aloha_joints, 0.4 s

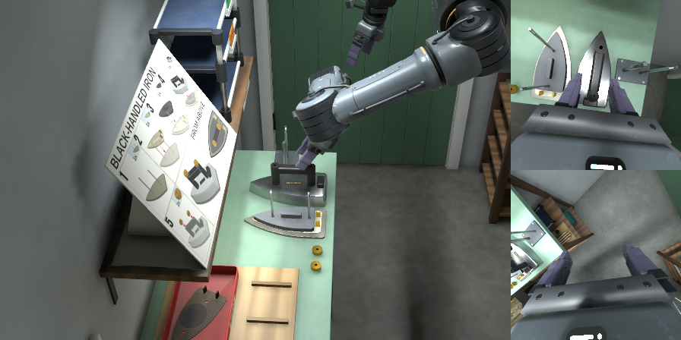R joints 0 100 -48 142 -31 -37 -34, 245 -370 1021, 27 0 -96, -47 -87 -13, 94. L joints 66 12 -110 100 -66 -57 -7, 403 11 933, 49 -1 -87, -3 -100 0, 50. Torso joints 672. Base. Camera 325 1468 2178, 11 -74 -66, -99 -9 -6
[1.145, 0.204, -1.915, 1.747, -1.149, -1.000, -0.117, 0.53, -0.008, 1.751, -0.846, 2.476, -0.546, -0.642, -0.585, 1.00, 0.672, 0.000, 0.000, 0.000]

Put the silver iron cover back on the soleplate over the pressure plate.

[1.149, 0.179, -2.027, 1.603, -0.879, -0.941, -0.303, 0.53, -0.007, 1.752, -0.846, 2.476, -0.547, -0.641, -0.584, 1.00, 0.672, 0.000, 0.000, 0.000]
